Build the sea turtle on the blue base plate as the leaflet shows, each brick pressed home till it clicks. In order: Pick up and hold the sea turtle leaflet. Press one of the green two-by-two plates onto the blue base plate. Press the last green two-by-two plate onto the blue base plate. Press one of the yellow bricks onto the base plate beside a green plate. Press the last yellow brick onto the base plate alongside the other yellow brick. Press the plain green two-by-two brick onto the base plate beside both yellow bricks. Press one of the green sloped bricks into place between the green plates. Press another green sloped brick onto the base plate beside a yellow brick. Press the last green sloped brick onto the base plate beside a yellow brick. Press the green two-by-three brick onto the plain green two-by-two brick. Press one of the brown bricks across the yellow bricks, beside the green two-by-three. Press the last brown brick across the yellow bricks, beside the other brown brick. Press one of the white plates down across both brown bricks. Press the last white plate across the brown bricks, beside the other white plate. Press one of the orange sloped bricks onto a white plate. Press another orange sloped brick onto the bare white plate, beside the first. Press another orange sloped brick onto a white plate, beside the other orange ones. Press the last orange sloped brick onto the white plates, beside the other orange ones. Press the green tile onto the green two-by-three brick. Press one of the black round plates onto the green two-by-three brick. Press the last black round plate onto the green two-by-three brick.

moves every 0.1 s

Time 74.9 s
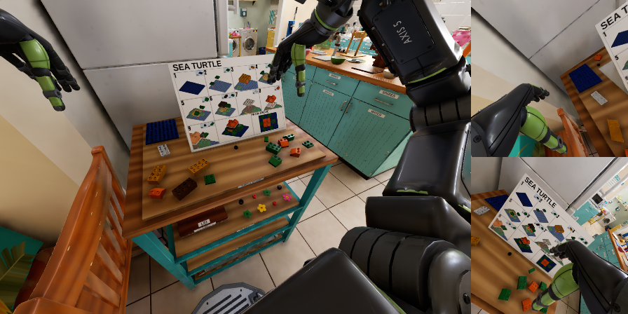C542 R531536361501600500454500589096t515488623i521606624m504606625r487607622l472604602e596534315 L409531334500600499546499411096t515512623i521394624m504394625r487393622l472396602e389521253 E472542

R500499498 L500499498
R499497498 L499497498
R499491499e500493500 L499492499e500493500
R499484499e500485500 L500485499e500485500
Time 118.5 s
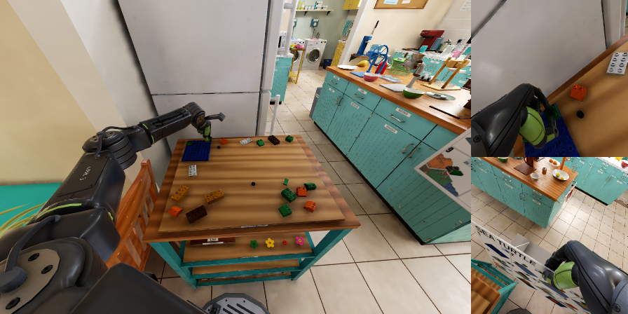C541 R658518283465591522593532517000t516540624i521554626m505553625r488552621l473550609e619518222 L462617417501600501500501400007t518470607i518438608m506456568r490458560l478460554e418564328 E524541

L492508504
L497505501
hold
hold
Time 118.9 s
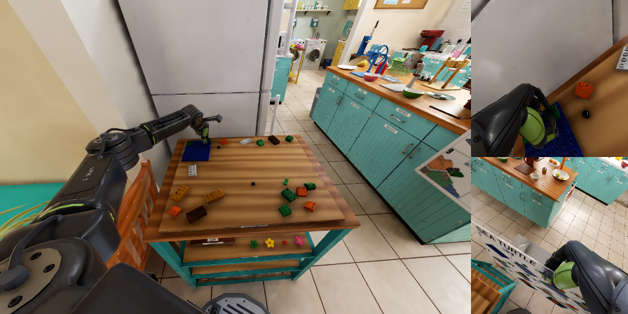C541 R658518283465591522593532517000t516540624i521554626m505553625r488552621l473550609e618518222 L460620419501600501501501400007t518470607i518438608m506456568r490458560l478460554e419565328 E524541

hold
hold
hold
hold
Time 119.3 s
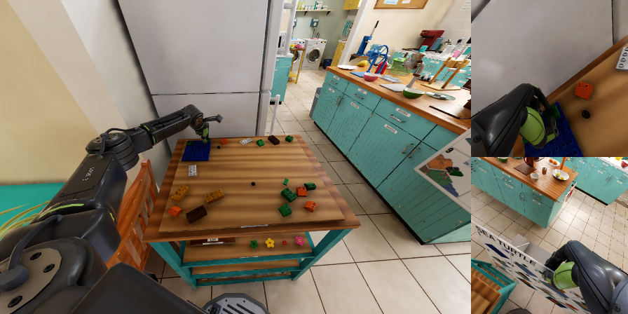C541 R658518283465591522593532517000t516540624i521554626m505553625r488552621l473550609e618518222 L460620419501600501501501400007t518470607i518438608m506456568r490458560l478460554e419565328 E524541

hold
hold
L500503499501501500500
L500508500501502501500
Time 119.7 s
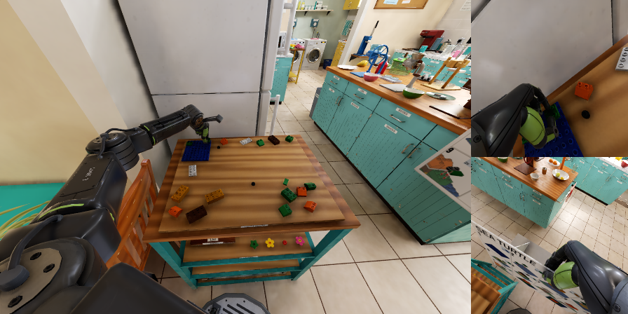C541 R658518283465591522593532517000t516540624i521554626m505553625r488552621l473550609e618518222 L460620419501600501501501400007t518470607i518438608m506456568r490458560l478460554e419565328 E524541

L500510500
L500508500
L499504500
L499501499
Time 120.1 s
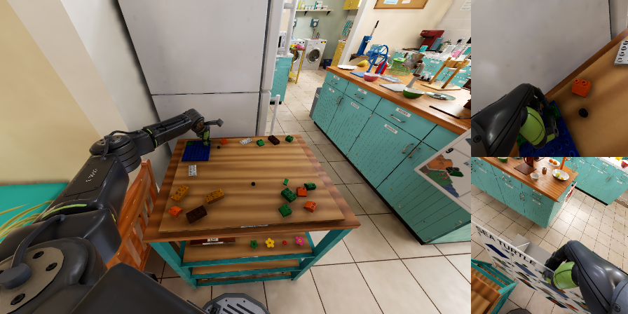C541 R658518283465591522593532517000t516540624i521554626m505553625r488552621l473550609e618518222 L460624419500600501499501400007t518470607i518438608m506456568r490458560l478460554e420567328 E524541

L499500499
L499501499
hold
hold
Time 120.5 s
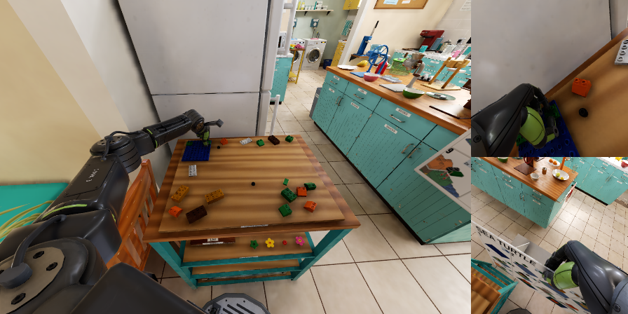C541 R658518283465591522593532517000t516540624i521554626m505553625r488552621l473550609e618518222 L460624419500600502499502400007t518469607i518438608m506456568r490458560l478460554e420567328 E524541

hold
hold
L499501499
L499504499
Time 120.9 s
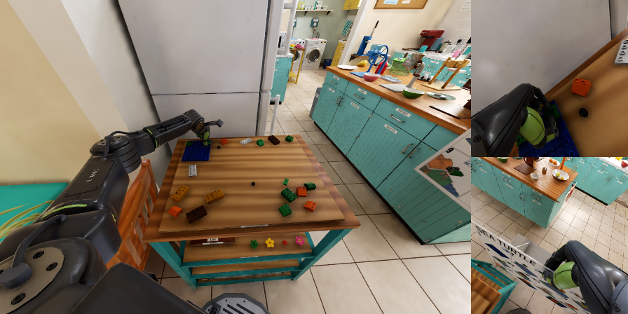C541 R658518283465591522593532517000t516540624i521554626m505553625r488552621l473550609e618518222 L460624419500600502499502400007t518469607i518438608m506456568r490458560l478460554e420567328 E524541

L499507499
L499509499t500498499i500504499
L499510499i500505499m500500499r500500499
L499510499t500497499m500500498l501500499
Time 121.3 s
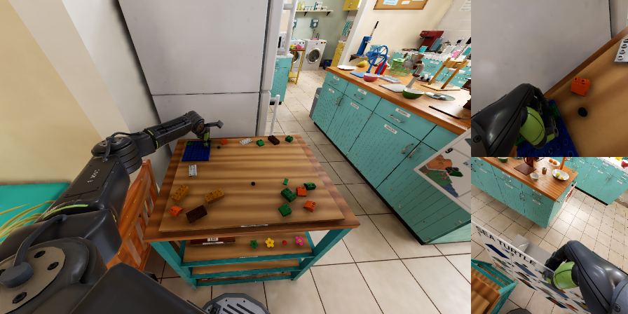C541 R658518284465591522593532517000t516540624i521554626m505553625r488552621l473550609e618518223 L460626420500600502499502400007t518469606i518437607m506456567r490458560l478460554e420568329 E524541

L499512499i501506499m500500497r500499498l501499498
L499513499r500499498
Lm500499498r500499498l500499498
L499514499i501506498m500499498r500499498
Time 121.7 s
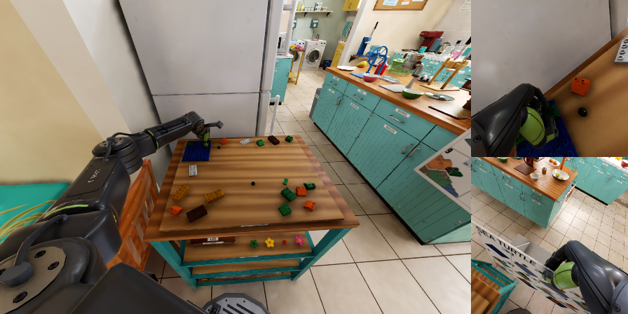C541 R658518284465591522593532517000t516540624i521554626m505553625r488552621l473550609e618518224 L460626420500600503499503400007t518469606i518437607m506456565r490458558l479459552e420568330 E524541

hold
hold
hold
L499507500t500498500i500503500
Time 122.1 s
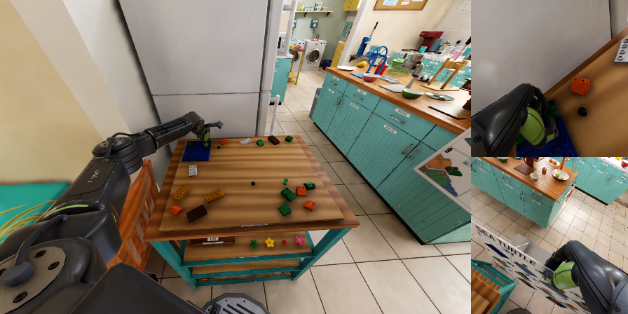C541 R658518284465591522593532517000t516540624i521554626m505553625r488552621l473550609e618518224 L460626420501600503499503400008t518469605i518437607m506455563r490457556l478458551e420568330 E524541

L499501500t500500501i500501500
L499495500t500502500i500498500
L499489499t500505501i500496500
Rt501518493r500498499 L499480499
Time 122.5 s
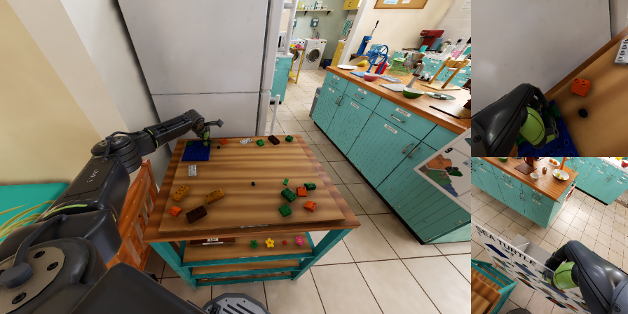C541 R658518284465591522593532517000t516540624i521554626m505553625r488552621l473550609e618518222 L460624419500600501499501400011t518471606i518435607m506455563r490457556l478458551e420567328 E524541

L499475498t500502500m500501503r500501502l500501501
L499482498i499498500m500501507r500500504l500502504
L499493499t499500500m500502507r500501504l500501503
Lm500500506l501501506
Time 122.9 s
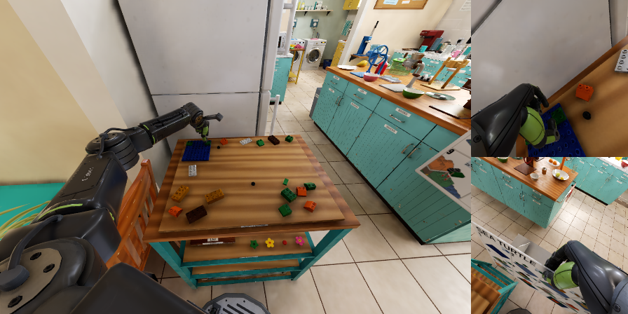C541 R658518283465591522593532517000t515540624i521553626m505553624r487551621l473550609e618518223 L460617419500600501499501400014t517474606i517432607m506457569r490458560l478460554e419565329 E524541

Lt500501500m500500504r500503504
Lm500500503r500502504
Lm500500502e501492501
Lr500500502l500500501e501486502
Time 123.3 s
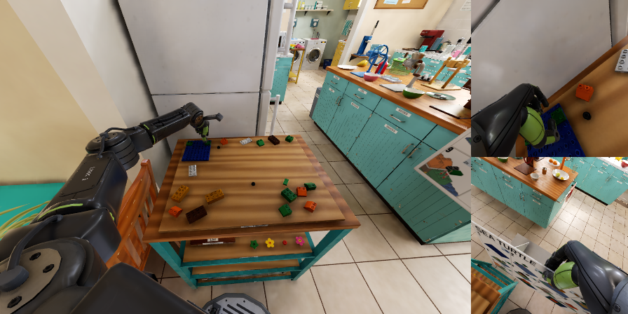C541 R658518283465591522593532517000t515540624i521553625m505553625r487552621l473550609e619518222 L460618419500600501499501400015t517474606i517432607m506457573r490460564l479461559e419564328 E524541

Lr500500502e502485503
Rm500498499 Le503487503
L500499499e503486502
Le503486501
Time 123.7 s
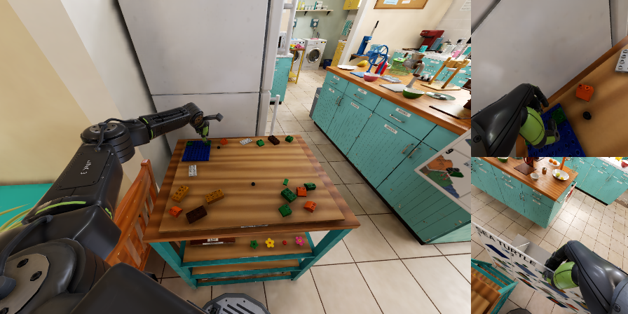C541 R658518283465591522593532517000t515540624i521553625m505553625r487552621l473550609e619518222 L460618419500600502499502400015t517475606i517432607m506457574r490460566l479461560e419557329 E524541

Le504488503
Le504490502
hold
hold
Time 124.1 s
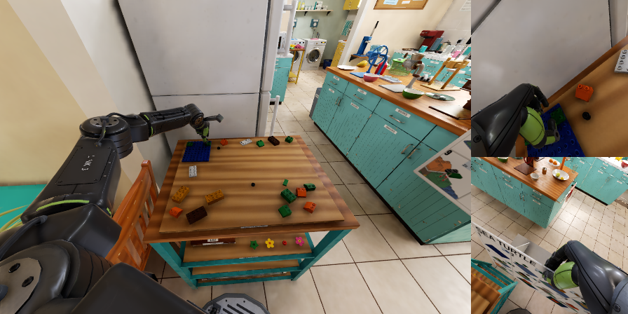C541 R658519283465591522593531517000t515540624i521554626m505554625r487552621l473550609e619519222 L461618419500600502499502400015t517475606i517432607m506457574r490460566l479461560e420554330 E524541

L498500499
hold
hold
L497498490500499499500
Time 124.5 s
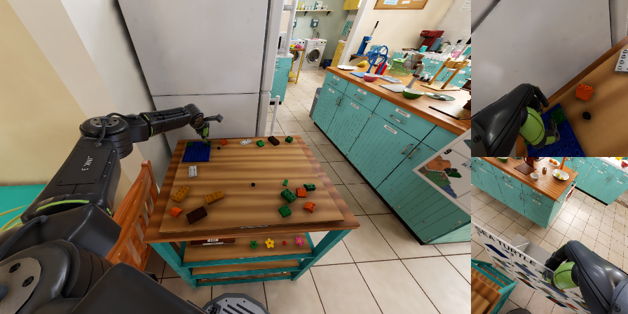C541 R658519283465591522593532517000t515540624i521553625m505554625r487552621l473550609e619519222 L460619419500600502499502400015t517475606i517432607m506457574r490460566l479461560e420554330 E524541

L495498480500496499500
L494497473499490500500
L494496468499485500500e485490492
L494496463500482500500
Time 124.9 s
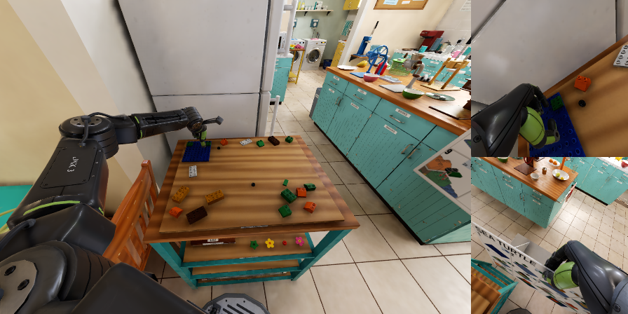C541 R658519283465591522593532517000t515540624i521553625m505554625r487552621l473550609e619519222 L459618411500600501510501400015t517475606i517432607m506457574r490460566l479461560e412551326 E524541

L492496459499481500500
L492495457499481500500
L491496456499482500500
L491496456499482500500
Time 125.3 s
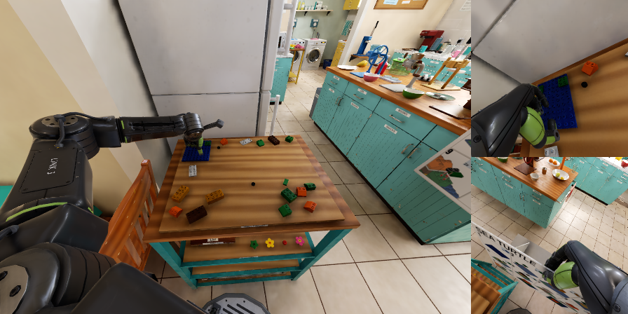C541 R658518283465591522593532517000t515540624i521553626m505554625r487552621l473550609e619518222 L456616393500600501536501407015t517475606i517432607m506457574r490460566l479461560e404549321 E524541

L491496456499481500500
L492496456499481500500e492497494
L492497456499482500500e494496495
L491496455498482500500
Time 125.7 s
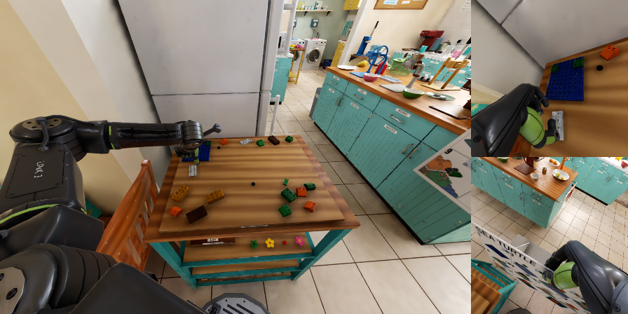C541 R658519283465591522593532517000t515540624i521553626m505554625r487552621l473550609e619518222 L452614372500600502563501422015t517475606i517432607m506457574r490460566l479461560e400549318 E524541

L491497455498481500500
L492496456499481500500
L491497457499481500500
L492497460499482500500
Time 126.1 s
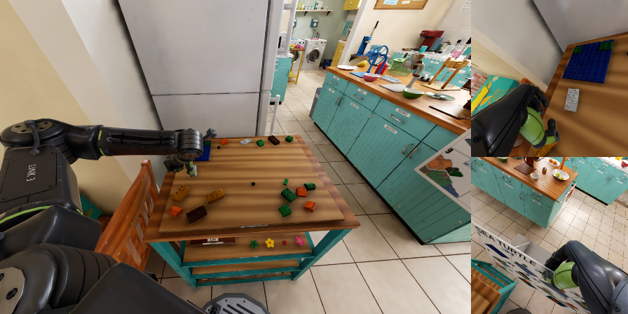C541 R658518284465591522593532517000t515540624i521553626m505554625r487552621l473550609e619518223 L448612354500600501582500443015t517475606i517432607m506457574r490460566l479461560e397550316 E524541

L493498463498482500500e500499500
L494499469498486500500e501498500
L495501476499490500500
L496505483
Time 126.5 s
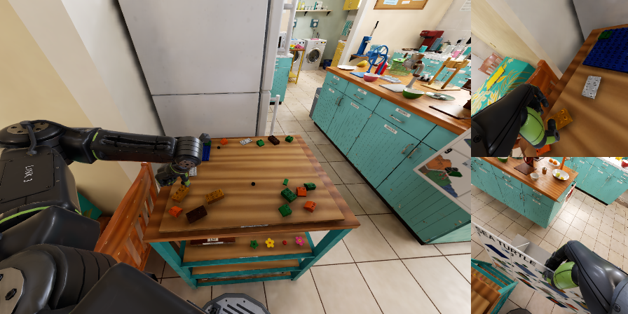C541 R658519284465591522593532517000t515540624i521553625m505554625r487552621l473550609e619518223 L446612341500600501592500461015t517475606i517432607m506457574r490460566l479461560e396549315 E524541

L498506491
L499505496
hold
hold
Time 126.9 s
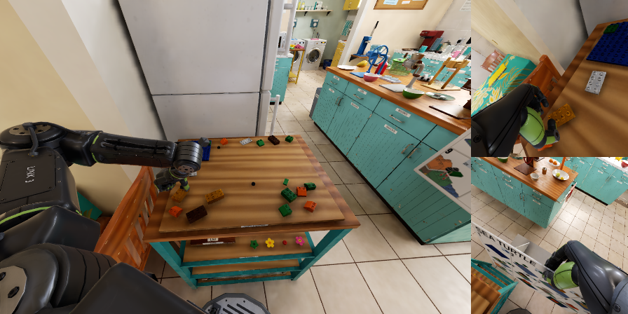C541 R658518284465591522593532517000t515540624i521553626m505554625r487552621l473550609e619518223 L445614338500600500592500462015t517475606i517432607m506457574r490460566l479461560e396550315 E524541

hold
L499503501
L499508503
L499513502
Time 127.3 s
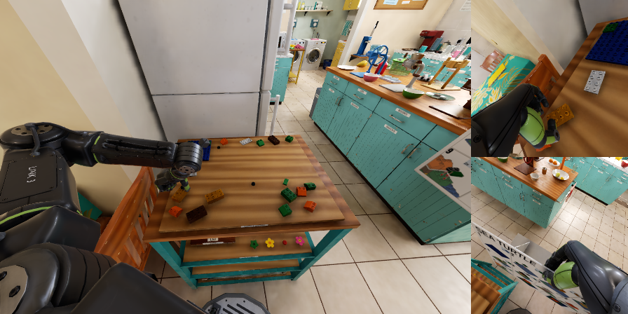C541 R658518284465591522593532517000t515540624i521553626m505554625r487552621l473550609e619518223 L446616339500600500592500462015t517475606i517432607m506457574r490460566l479461560e397551316 E524541

L499514501
L499513500
L499511500
L499507499
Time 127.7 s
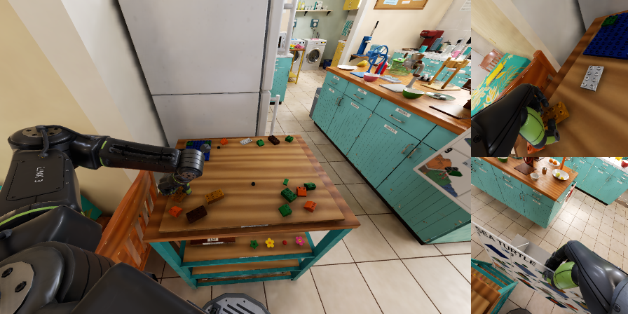C541 R658518284465591522593532517000t515540624i521553626m505554625r487552621l473550609e619518223 L445622339500600500592500462015t517475606i517432607m506457574r490460566l479461560e398553317 E524541

L500504499
Rt503519492i499485493 L500501500
hold
hold
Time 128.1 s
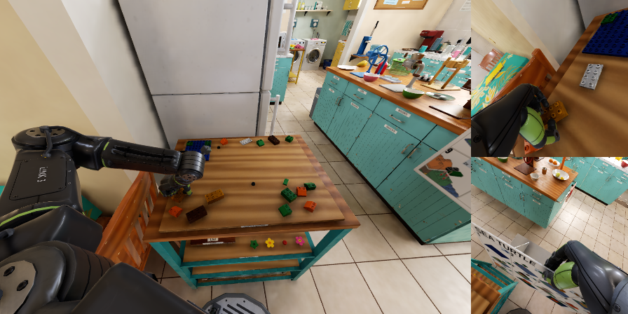C541 R658518284465591522593532517000t516540624i522553625m505553625r487552621l473550609e619518223 L446623340500600500592500462015t517475606i517432607m506457574r490460566l479461560e398553317 E524541

hold
Lt500495500i500504500
hold
L499500499i500504500
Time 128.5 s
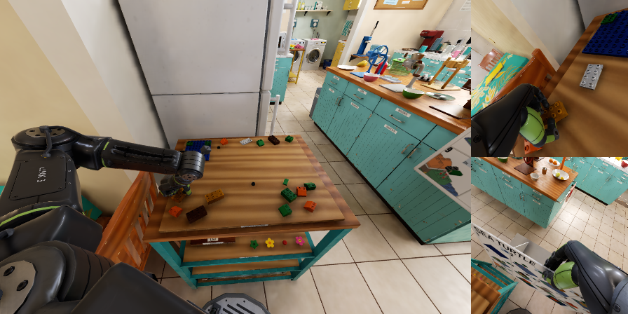C541 R658518284465591522593532517000t516540624i522553625m505553625r487552621l473550609e619518223 L446623340500600500592500462010t517471606i517435607m506457574r490460566l479461560e398553317 E524541

Lt500498500i500504500
Lt500500501i500502500
Lt500501499r500500499
Lt500499498i500503498m500500497r500500497l500500497
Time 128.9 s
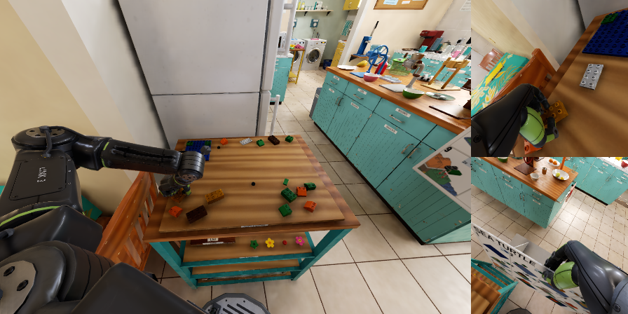C541 R658518284465591522593532517000t516540624i522553625m505553625r487552621l473550609e619518223 L446623340500600500592500462009t517471607i518436608m506457574r490460566l479461560e398553317 E524541

hold
Lt501496499i501504499m500500497r500500497l501500497
L499500499t500498500i500503500m500500497r500500497l501499498
Lt500499500m500500497l500500498
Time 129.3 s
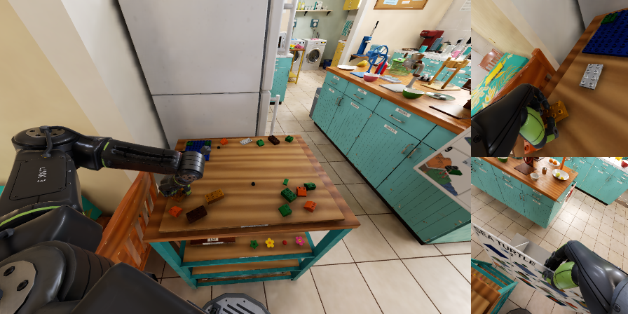C541 R658518284465591522593532517000t516540624i522553625m505553625r487552621l473550609e619518223 L446623340500600500592500462008t518470606i518437607m506456570r491460562l479460556e398553317 E524541

L499501500r499499498l500499498
Rm500499500r501497499
Lt500498499m500500499r500498499
Li501503498
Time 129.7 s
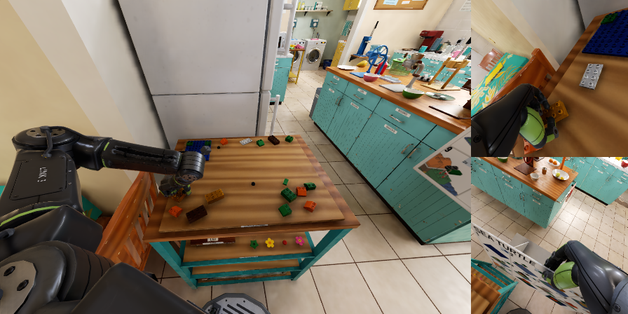C541 R658518284465591522593532517000t516540624i522553625m505554625r488552621l473550609e619518223 L446623340500600500592500462008t517470607i518437608m507457568r490459560l479459554e398553317 E524541

Lt500497498i501504498m500499498r500499499l500500499
Lm500499498r499499498l500500498
Lm500500497
Lm500500497r500499498l500499498
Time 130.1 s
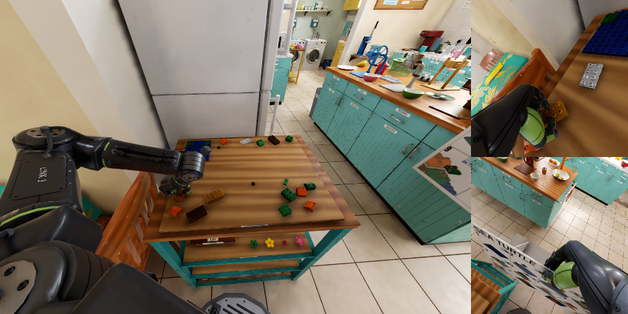C541 R658518284465591522593532517000t516540624i522553625m505554625r488552621l473550609e619518223 L446623340500600500592500462008t518470606i518437608m507456565r490458558l478459552e398553317 E524541

L499496499m500499498r500499498
L499489499
L498480499
L498473499t500499499i500503499m500500501r500500501l501500501
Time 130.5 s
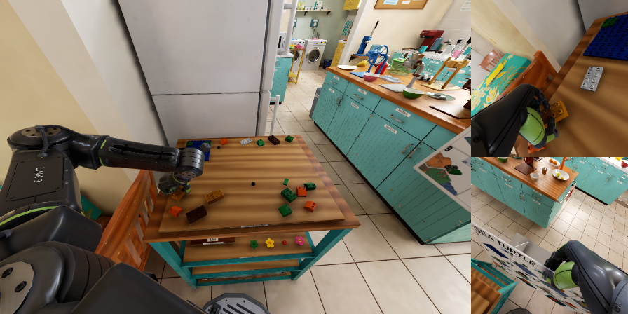C541 R658518284465591522593532517000t516540624i522553625m505554625r488552621l473550609e619518223 L446619339500600500592500462009t518470606i518437608m507455563r490457556l478458551e397552316 E524541

L499473499m500501503r500501502l501501502
L499478499m500501503r500501503
L499486499m500501503r500501502l500501502e499493499
L499494500
